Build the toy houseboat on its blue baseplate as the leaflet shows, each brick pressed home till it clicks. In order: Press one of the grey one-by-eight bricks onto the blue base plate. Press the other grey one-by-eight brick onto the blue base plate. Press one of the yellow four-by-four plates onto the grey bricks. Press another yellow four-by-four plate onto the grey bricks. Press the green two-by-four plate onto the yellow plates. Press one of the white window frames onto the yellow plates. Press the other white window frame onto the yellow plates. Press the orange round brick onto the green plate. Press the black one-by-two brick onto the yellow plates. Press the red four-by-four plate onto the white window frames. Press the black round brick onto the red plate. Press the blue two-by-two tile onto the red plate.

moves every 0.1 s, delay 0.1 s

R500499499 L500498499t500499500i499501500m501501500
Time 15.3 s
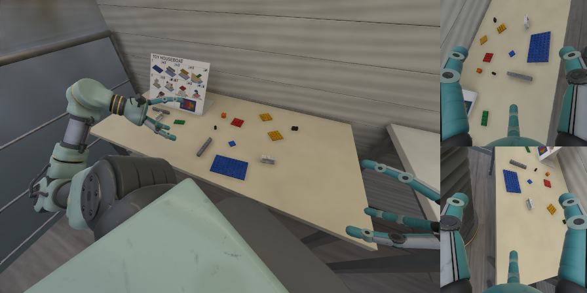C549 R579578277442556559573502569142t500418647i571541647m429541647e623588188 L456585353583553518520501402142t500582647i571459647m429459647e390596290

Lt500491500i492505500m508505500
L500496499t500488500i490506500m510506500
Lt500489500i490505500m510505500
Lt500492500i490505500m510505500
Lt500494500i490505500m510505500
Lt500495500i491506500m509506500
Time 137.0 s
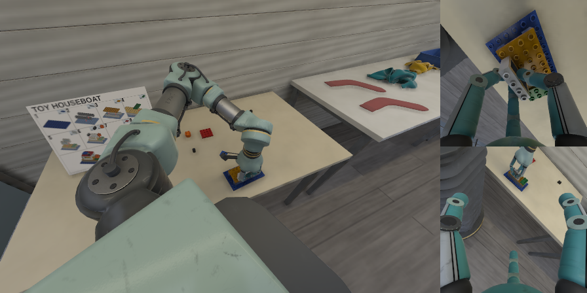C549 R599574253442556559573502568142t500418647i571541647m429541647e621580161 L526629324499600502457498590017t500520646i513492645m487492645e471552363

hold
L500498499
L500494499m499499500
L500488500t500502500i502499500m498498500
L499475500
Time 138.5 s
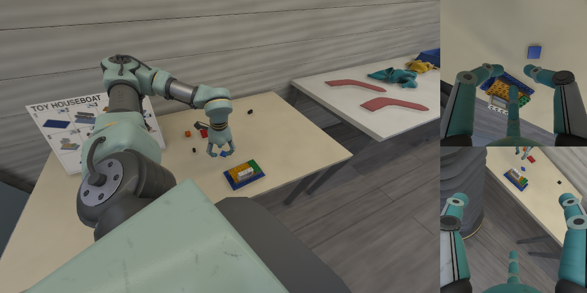C549 R599573253442556559573502568142t500418647i571541647m429541647e621579161 L495617348504599509494491599038t500527646i523487646m476486647e421548350

L433502527510520505500
L432501521509520507500
L430500517509520509500
L429499511507520510500
L428498506506520511500
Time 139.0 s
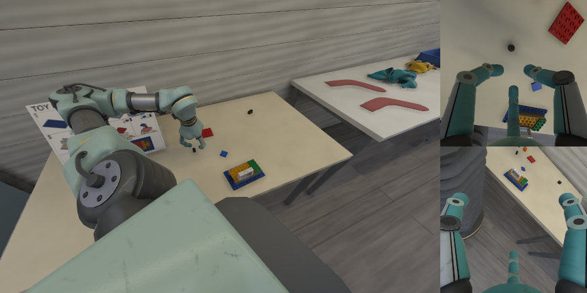C549 R599573254442556559573502568142t500418647i571541647m429541647e622579162 L467618359501598521524479595038t500527646i523487646m476486647e396559328

L428498500504520512500e463504442
L428498494502519513500e467498442
L430498487499519512500e470493440
L431498480495519510500e475488440
L434498473492520508500e479483440
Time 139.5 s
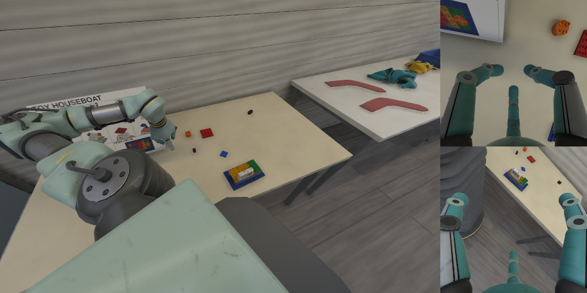C549 R599574254442556559573502569142t500418647i571541647m429541647e622580162 L440618359493596525550482584038t500527646i523487646m476486647e384560308

L436498467491520507500e483481439
L440499461490520505500e486477438
L443499456489520503500e490478438
L446501452489520501500
L450502451490520499500
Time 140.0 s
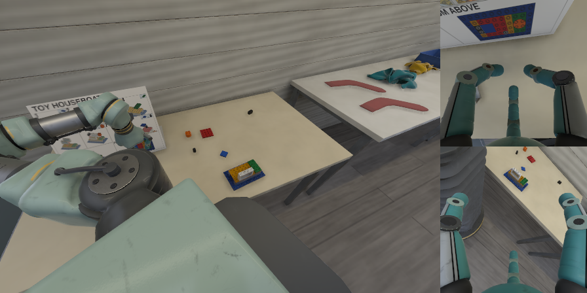C549 R599574254442556559573503568142t500418647i571541647m429541647e622580162 L413618345490598515574497568038t500527646i523487646m476486647e377552281

L461503458492517499500e505446464
L474503469494512498500e510424488
L482502477496508498500e516417510
L486502481497506497500e518431515
L486502482497506497500e517447515
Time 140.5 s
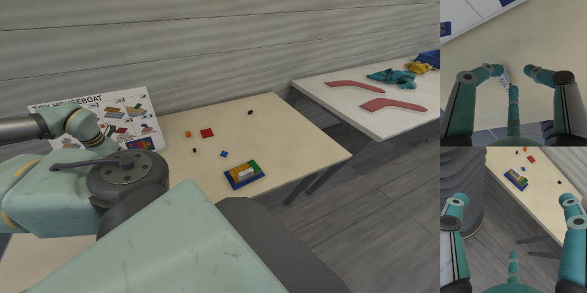C549 R600574254442556559573502568142t500418647i571541647m429541647e622580162 L398620329494600505587503549038t500527646i523487646m476486647e379529268

L485503481497506497500e514461512
L483508479497508497500e509477506
L483514477497509496500e504491501
L487513482498508497500
hold
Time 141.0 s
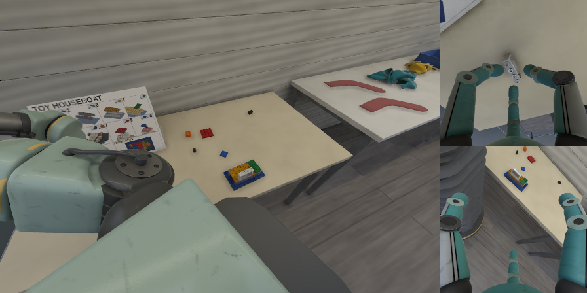C549 R599574254442556559573502568142t500418647i571541647m429541647e622580162 L391624319499600501592501539038t500527646i523487646m476486647e384514271

hold
hold
hold
hold
L499508499e499501509
L500516499e499502518
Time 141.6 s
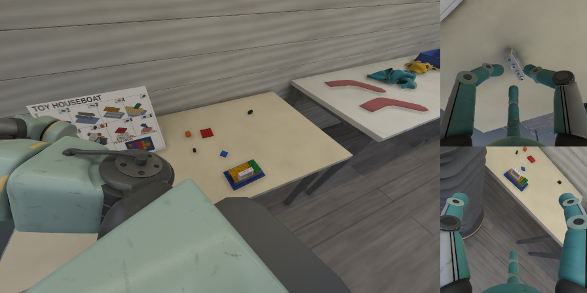C549 R599574254442556559573503568142t500418647i571541647m429541647e622580162 L390625318500600500593500536038t500527646i523487646m476486647e384514272

L500523499e499503525
L500524499e500504528
L499522499e500505525
L499518499e500506521
L499512499e500505513
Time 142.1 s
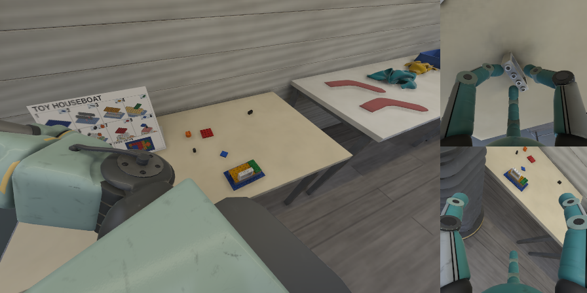C549 R600574254442556559573503568142t500418647i571541647m429541647e622580162 L390634318500600500593500536038t500527646i523487646m476486647e384515280

hold
hold
L500499499t500496500i497502500m504502500
Li496502500m505503500
Lt500496500i496502500
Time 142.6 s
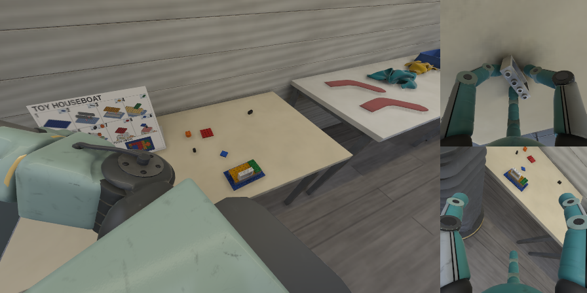C549 R599574254442556559573503568142t500418647i571541647m429541647e622580162 L390637318500600500593500536036t500526646i523487646m477487647e384516284

Lt500496500i496502500m505503500
Lt500496500i496502500m505503500
Lt500496500i496502500m505503500
Lt500496500i496503500m505503500
Lt500496500i496503500m505503500
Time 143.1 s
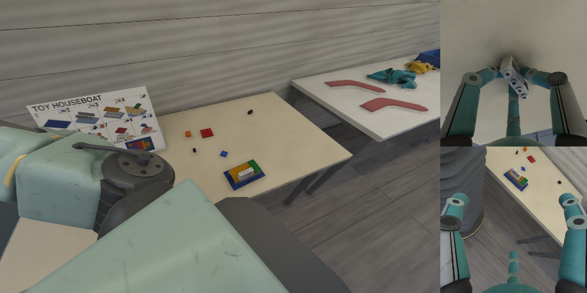C549 R599574254442556559573502568142t500418647i571541647m429541647e622580162 L390637318500600500593500536020t500519646i516491647m485491647e384516284

Lt500496500i496503500m505503500
Lt500496500i495502500m505503500
Lt500496500i495502500m505503499
Lt500496501i495503500m505503500
Lt500496501i495503500m505503500
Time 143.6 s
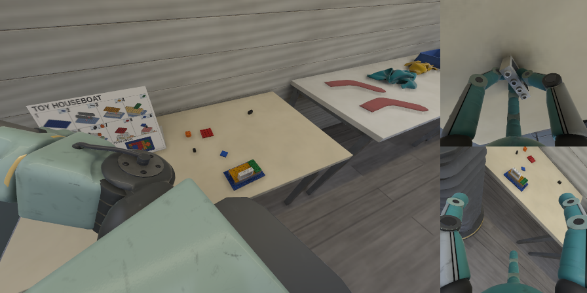C549 R599574254442556559573502568142t500418647i571541647m429541647e622580162 L390637318500600500593500536007t500513646i510494647m492495647e384516284

Lt500499500i495503500
Lt500495497i494504496m506504496
L500499499t500486492i484510488m516510488
Lt500479487i476514480m525514479
Lt500477486i475514479m526515477
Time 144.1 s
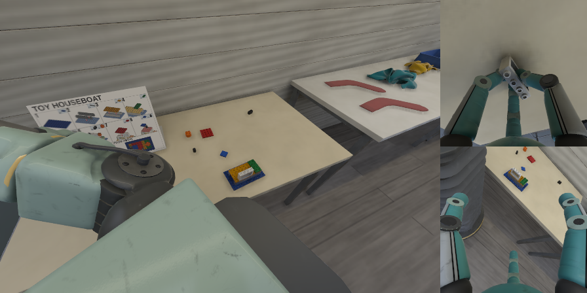C549 R599574254442556559573502568142t500418647i571541647m429541647e622580162 L390636318500600500593500536000t500510646i506497646m495497647e384516284

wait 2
Lt500479487
L499496499
L499493499e504491504
L499487499e508484507
L500484500
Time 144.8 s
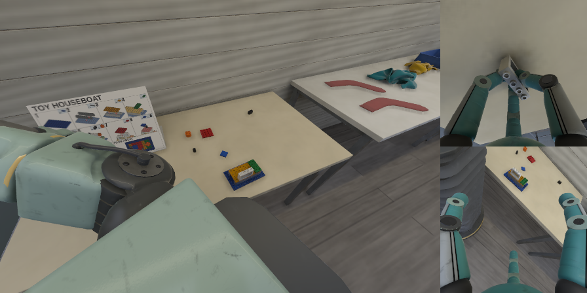C549 R599574254442556559573502568142t500418647i571541647m429541647e622580162 L390635318500600500593500536000t500509646i506497646m496497646e385514285

L500486500m525516478
hold
hold
hold
hold
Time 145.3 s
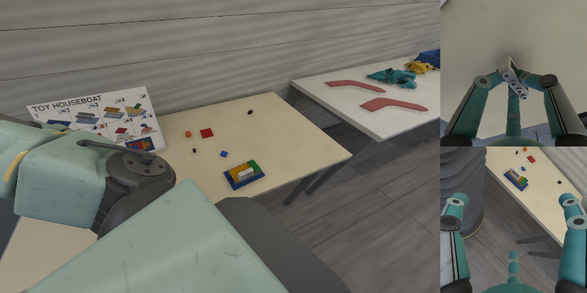C549 R599574254442556559573502568142t500418647i571541647m429541647e622580162 L390632318500600500593500536000t500509646i506497646m496497646e386511285

hold
hold
Li475513480
L499500498
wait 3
L511495509501495501500
L524492519501490501500
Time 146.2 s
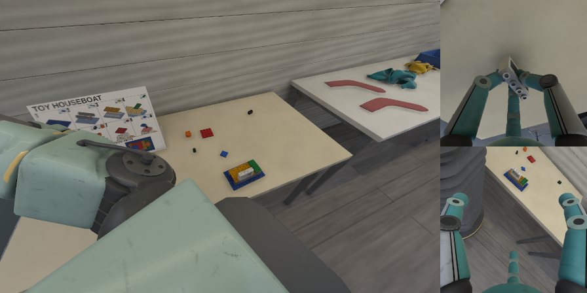C549 R599574254442556559573502568142t500418647i571541647m429541647e622580162 L390632318500600500593500536000t500509646i506497646m496497646e386511284

L539492531502484502500
L548494538503480502500e502510528
L554497541505478502500m524516478e499519529
L556498542506477501500e497526530
L557498540506477501500e498530534
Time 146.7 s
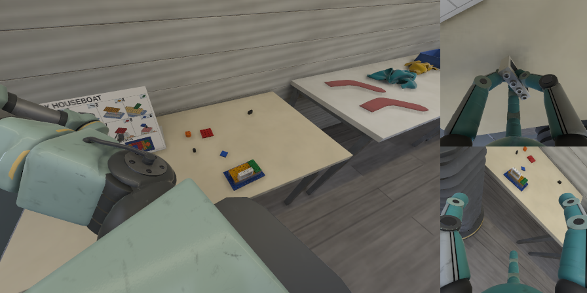C549 R599574254442556559573503568142t500418647i571541647m429541647e622580162 L408630332496600503581501558000t500509646i506497646m496497646e387515296

L559497539507476500500e501532538
L560496536507476499500e505534541
L562496533507477497500
L564495528507477496500
L566494523507477495500
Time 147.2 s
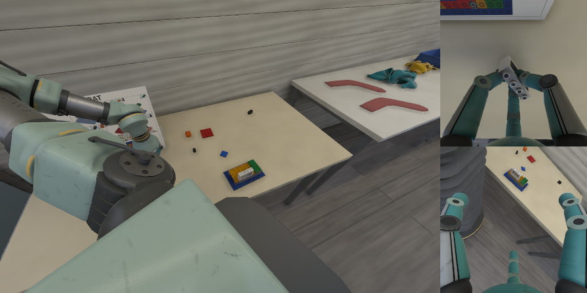C549 R599574254442556559573503568142t500418647i571541647m429541647e622580162 L430629346495599510560495580000t500509646i506497646m496497646e388526310

L567493517505477494500t500478486
L568492511503478493500m524517478
L569492504500478493500
L570493497498478493500
L570493490496477493500
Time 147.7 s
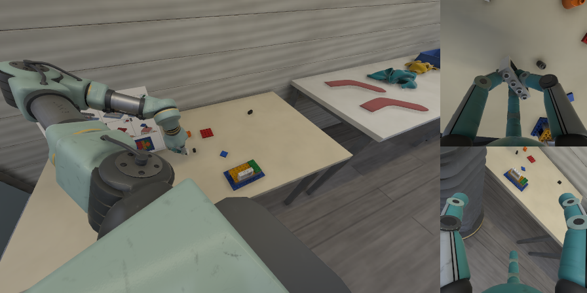C549 R599574254442556559573502568142t500418647i571541647m429541647e622580162 L462626354499599515527486595000t500509646i506497646m495498646e400543333

L569493485495477494500
L568493481495477495500
L567494479495478496500
L566495476495477497500e567531538
L566496474495477498500
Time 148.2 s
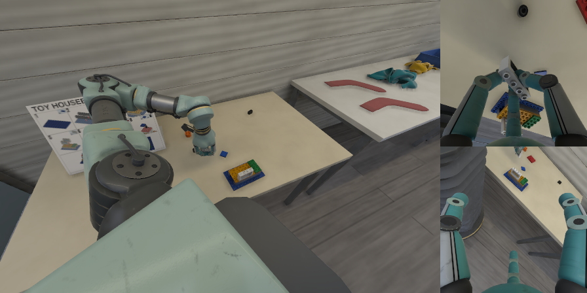C549 R599574254442556559573503568142t500418647i571541647m429541647e622580162 L488624348502600509496491600000t500509646i506497646m495498646e417556348

L565498472496477500500
L563500472496478500500
L551506476497481501500m524517479
L537511482498486500500
L519511489499492500500
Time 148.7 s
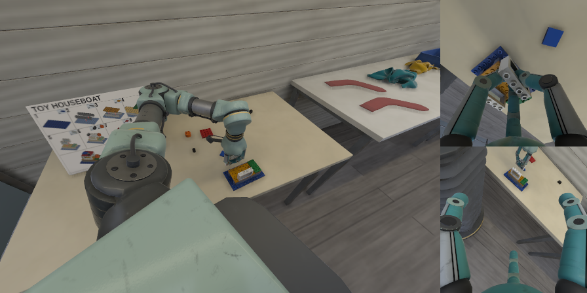C549 R599574253442556559573503568142t500418647i571541647m429541647e621579161 L515624337501600503464497593000t500509646i506497646m495498646e448567359

hold
L501501498
Lt499478486
Lt499478486
Lt499478486
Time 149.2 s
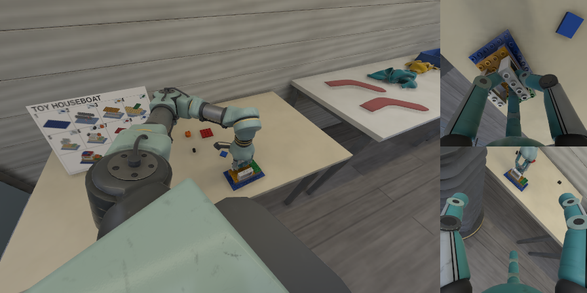C549 R599574253442556559573502568142t500418647i571541647m429541647e621579161 L520627334501600503458498591000t500509646i506497646m495498646e454571360

L500499500t499478486
L501500501t499478486i475512481m523518479
Lt499478486
L500501500t499478486
Lt499478486
L499501500t499478486
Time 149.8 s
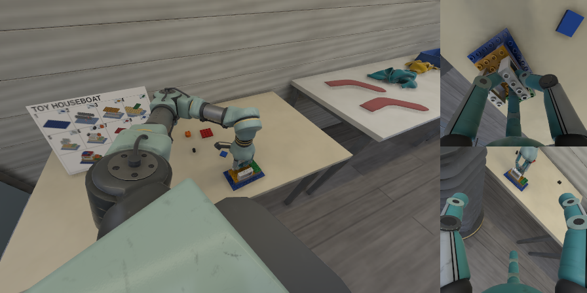C549 R599574253442556559573503568142t500418647i571541647m429541647e621579161 L520628335501600503458498591000t500509646i506497646m495498646e455571360

L500501500t499478486
L500502500t499478486
L499504499t499478486
L499506499t499478486
L499509499t499478486
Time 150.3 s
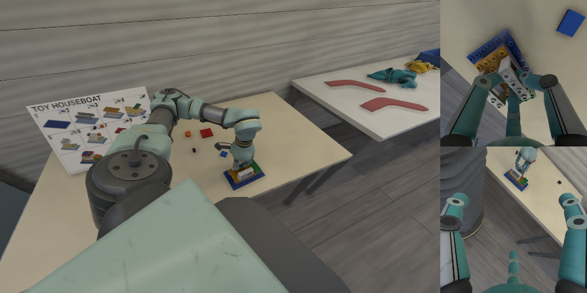C549 R599574253442556559573502568142t500418647i571541647m429541647e621580162 L521628335501600503458498591000t500509646i505497646m495498646e455571360

L499511500t499478486
L499511500t499478486
Lt500479487i475514479m526515478
hold
hold
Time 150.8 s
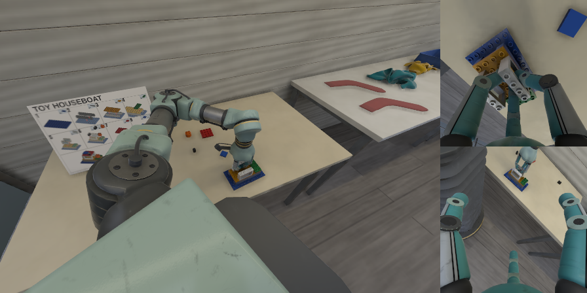C549 R599574254442556559573502568142t500418647i571541647m429541647e622580162 L521630336501600503458498591000t500509646i506497645m496497646e455572360

L499504499
L499499499t500484491i481511486m520512485
L499498499t500494497i493504496m507504496
Lt500501500i501500500m499500500
Lt500502500i502499500m498499500
Lt500503499i502499499m498499499
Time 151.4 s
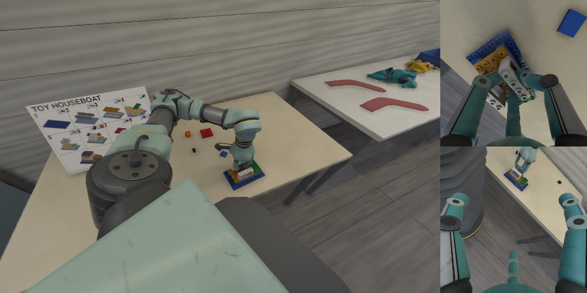C549 R599574254442556559573503569142t500418647i571541647m429541647e621579162 L520629335501600503458498591000t500510646i507496646m495496646e455572359

Lt500503499i503499499m497499499
Lt500513500i511494500m488493500
Lt500513501i512493501m486492501
Lt500508501i510494501
hold
